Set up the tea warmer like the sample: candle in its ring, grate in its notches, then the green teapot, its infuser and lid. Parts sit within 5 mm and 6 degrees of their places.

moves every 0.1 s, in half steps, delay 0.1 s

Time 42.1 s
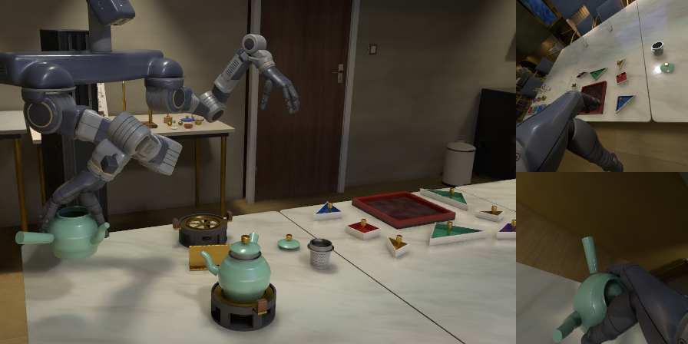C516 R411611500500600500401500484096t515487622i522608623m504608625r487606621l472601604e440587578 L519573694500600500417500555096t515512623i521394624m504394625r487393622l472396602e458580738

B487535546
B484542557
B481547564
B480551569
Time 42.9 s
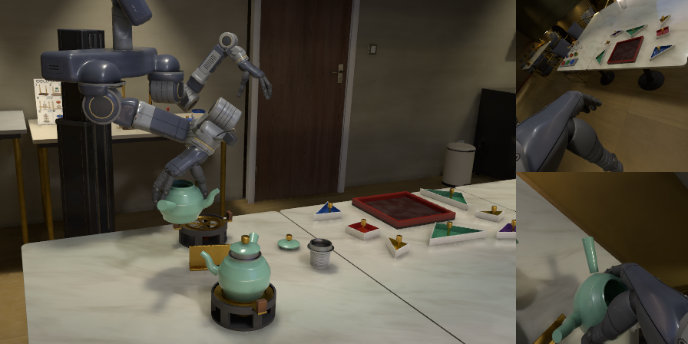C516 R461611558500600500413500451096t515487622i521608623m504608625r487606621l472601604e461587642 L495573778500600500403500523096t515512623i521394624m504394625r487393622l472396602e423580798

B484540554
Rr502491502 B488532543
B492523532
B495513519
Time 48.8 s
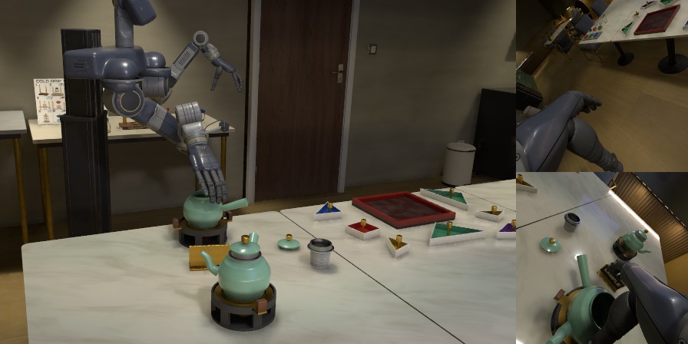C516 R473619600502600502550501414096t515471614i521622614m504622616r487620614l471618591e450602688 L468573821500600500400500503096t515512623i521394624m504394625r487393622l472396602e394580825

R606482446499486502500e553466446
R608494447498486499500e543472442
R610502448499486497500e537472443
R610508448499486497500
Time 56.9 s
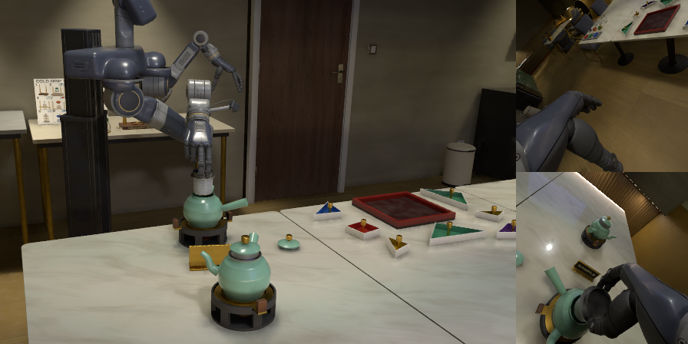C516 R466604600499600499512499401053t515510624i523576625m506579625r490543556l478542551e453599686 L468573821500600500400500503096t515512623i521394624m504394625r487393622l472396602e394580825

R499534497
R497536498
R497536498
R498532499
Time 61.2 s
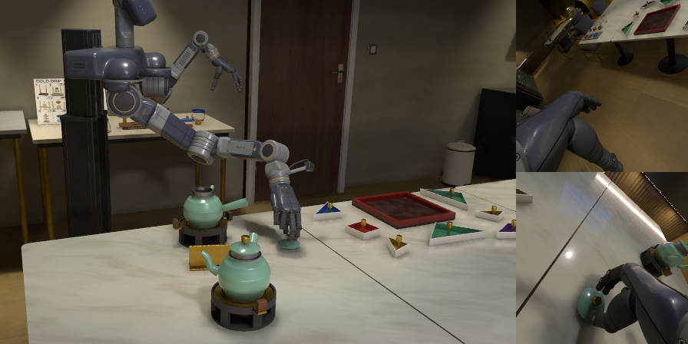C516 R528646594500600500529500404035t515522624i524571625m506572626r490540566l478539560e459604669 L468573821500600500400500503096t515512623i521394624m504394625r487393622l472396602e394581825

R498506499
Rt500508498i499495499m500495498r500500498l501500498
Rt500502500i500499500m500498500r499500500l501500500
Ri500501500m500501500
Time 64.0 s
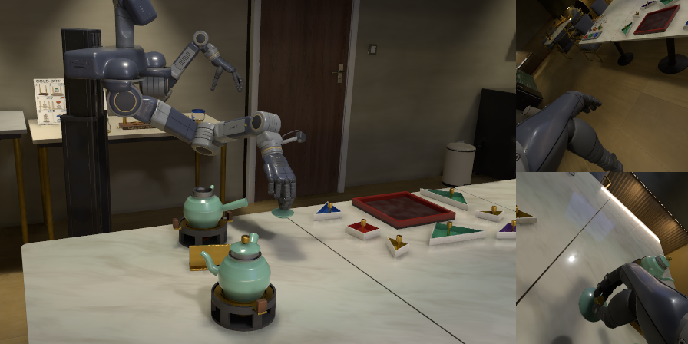C516 R521622594500600500539500408009t515533624i524557625m506558625r491540559l479540553e461597673 L468573821500600500400500503096t515512623i521394624m504394625r487393622l472396602e394580825

R411420506502484501500t501517494
R401432507499484502500
R393444509499482502500i498491496r499501499l500501499e496486521
R386458509502482501500e499484516
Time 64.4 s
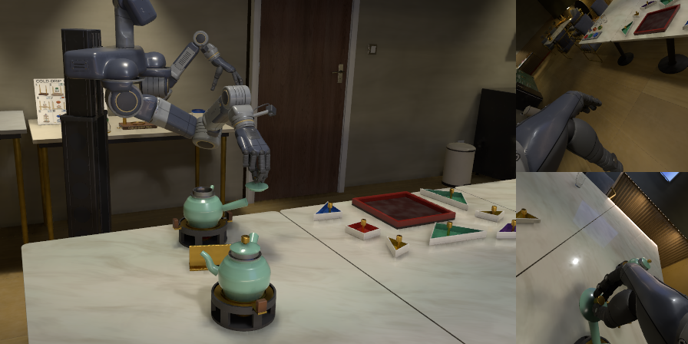C516 R501605597500600499550499413009t515533624i524556625m505558625r491541557l479541552e461593679 L468573821500600500400500503096t515512623i521394624m504394625r487393622l472396602e394580825

R382474509502484501500e499492509
R382490509502484501500r500502499e501498498
R396510509501484503500e499506497
R417526505501488503500
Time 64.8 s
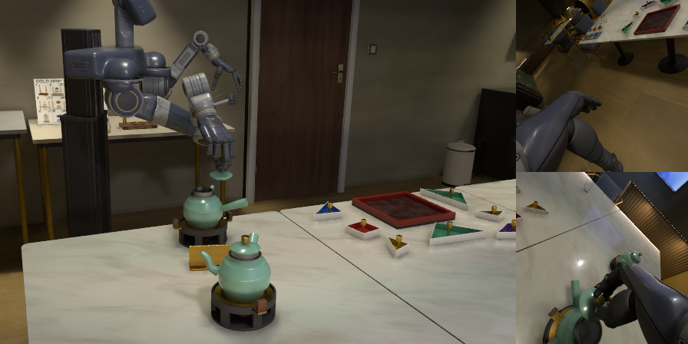C516 R476600599501600500560500420009t515533624i524556625m505558625r490543556l478542551e461591681 L468573821500600500400500503096t515512623i521394624m504394625r487393622l472396602e394580825

R447530502502492501500
R472524499
R489514498t501514495i498493497m500492496
Rt500511497i499494498m501493497
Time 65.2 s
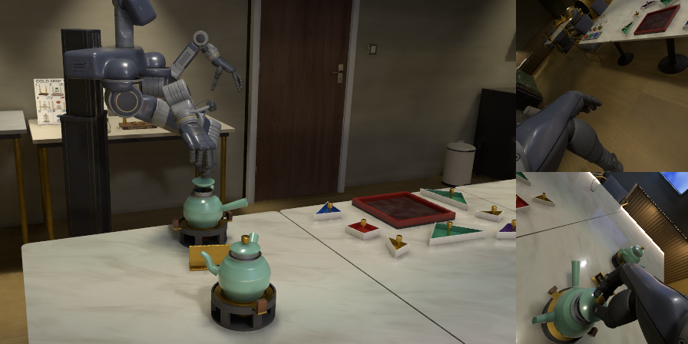C516 R466606600500600500564500424009t515533624i524556625m505558625r490543556l478542551e460594680 L468573821500600500400500503096t515512623i521394624m504394625r487393622l472396602e394580825

hold
hold
R498502499497500501500
R497504501496500500500
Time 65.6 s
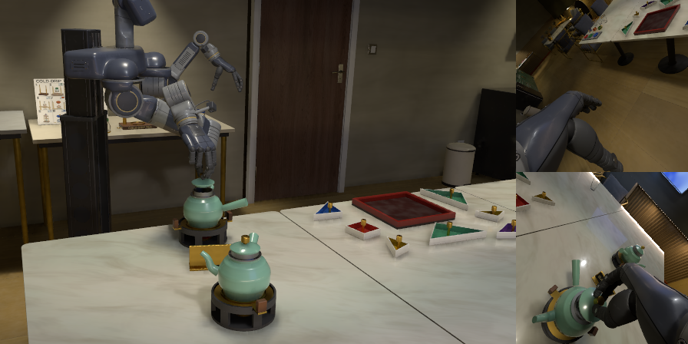C516 R466606600500600500564500423010t515532624i524556625m507558625r490543556l478542551e459595680 L468573821500600500400500503096t515512623i521394624m504394625r487393622l472396602e394580825

R497506501496500500500
R498506499
R498510499498500499500
R498514499
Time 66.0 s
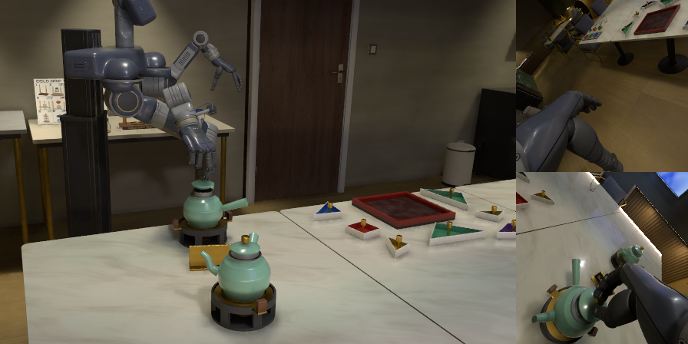C516 R466608600500600497564498424010t515532624i524556625m507558625r490543556l478542551e457598682 L468573821500600500400500503096t515512623i521394624m504394625r487393622l472396602e394580825

R498514499
R497514498t501514495i498494498
R498512499t501516495m499492496
R498508499t502518494i498492497m499491495
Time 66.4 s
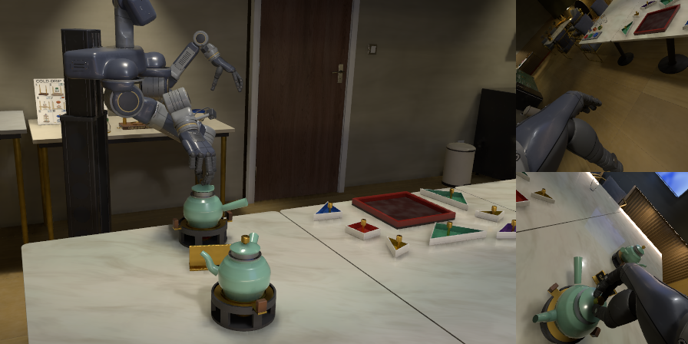C516 R466611601500600497564498424009t515533624i524556625m507558625r490543556l478542551e454600683 L468573821500600500400500503096t515512623i521394624m504394625r487393622l472396602e394580825

Rm499490495
hold
Rt501517494
hold
Rt501513496i498494498m500493497
Rt500504499i499498499m500497499
R499500497t500499500i500501500m500501500
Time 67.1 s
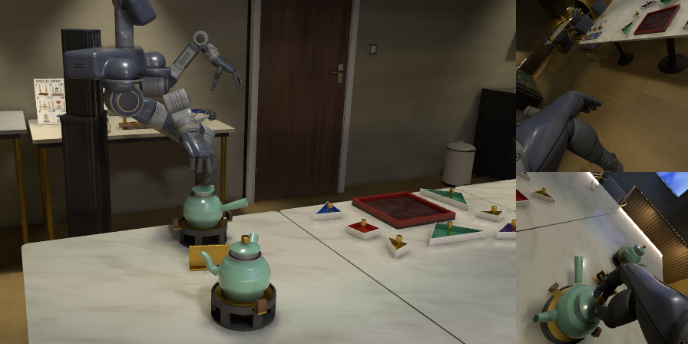C516 R466611601500600497564497424009t515533624i524556625m506557625r490543556l478542551e453601684 L468573821500600500400500503096t515512623i521394624m504394625r487393622l472396602e394580825

R498490496t500498500i500502500m500502500
R498478499t500497500i500503500m500503500
R501458506t500496500i500504500m500504500
R507440516t500494500i500510500m500508500r500498504l500498504e523456505
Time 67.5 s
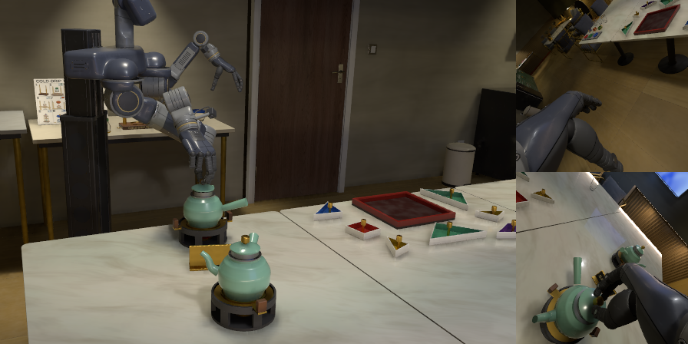C516 R466609601500600497564498423014t515530624i524558625m506560625r490543556l478542551e455600683 L468573821500600500400500503096t515512623i521394624m504394625r487393622l472396602e394580825

R518434539t500496500l500499503
R531436564r500498507l501498506
R537452581r500500504
R541472586m500501500r500500504l500500503
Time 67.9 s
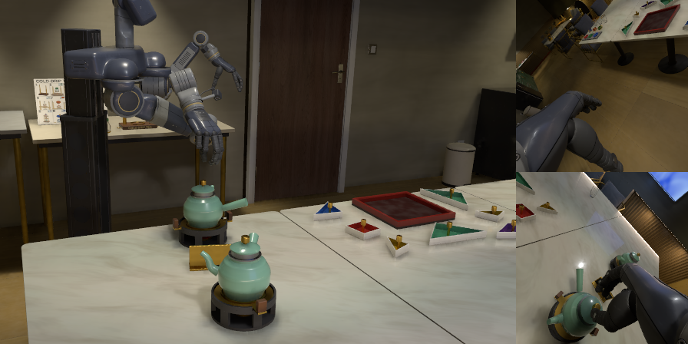C516 R470595609500600497564497424027t515525624i524568625m506567625r490541560l478540554e456592688 L468573821500600500400500503096t515512623i521394624m504394625r487393622l472396602e394580825

R537492577l500500502
R530504561r500500502l500500502
R518512539
R509514520r500499502
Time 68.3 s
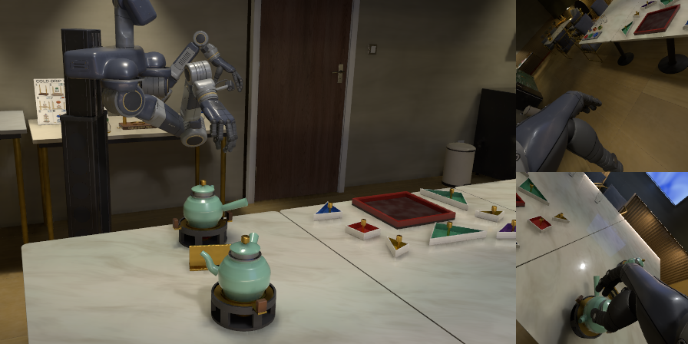C516 R479592627500600496564497423028t515525624i524568625m506568625r490541564l478539558e445596697 L468573821500600500400500503096t515512623i521394624m504394625r487393622l472396602e394580825

R503508507
hold
R498500499
hold
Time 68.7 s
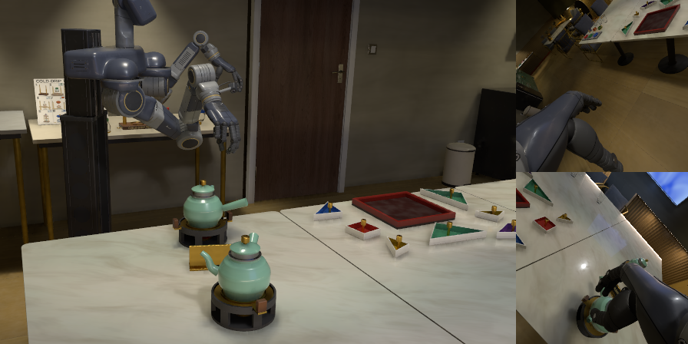C516 R480594630500600497564497424028t515525624i524568625m506568625r490540566l479539559e442598698 L468573821500600500400500503096t515512623i521394624m504394625r487393622l472396602e394580825

hold
hold
hold
hold
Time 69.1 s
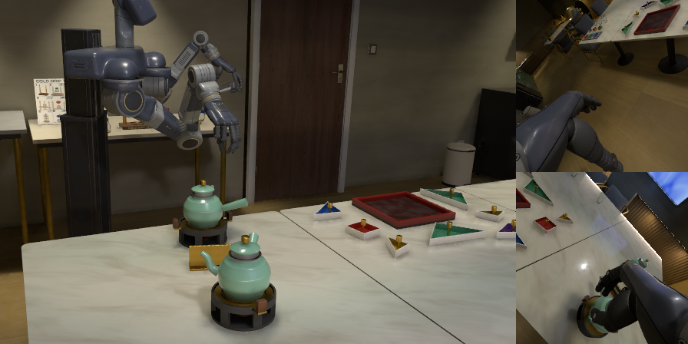C516 R480594630500600497564497424028t515525624i524568625m506568625r490540566l479539559e442598698 L468573821500600500400500503096t515512623i521394624m504394625r487393622l472396602e394580825

hold
hold
hold
hold
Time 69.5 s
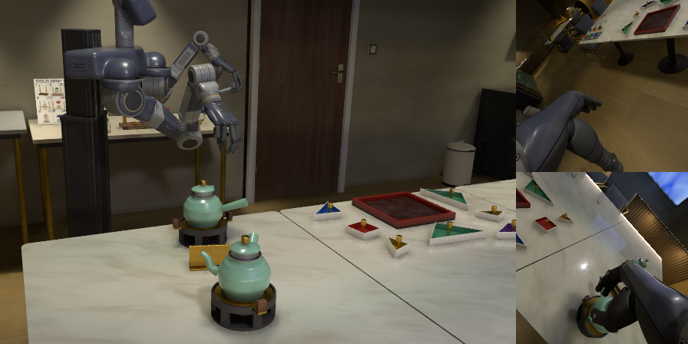C516 R480594630500600497564497424028t515525624i524568625m506568625r490540566l479539559e442598698 L468573821500600500400500503096t515512623i521394624m504394625r487393622l472396602e394580825

done
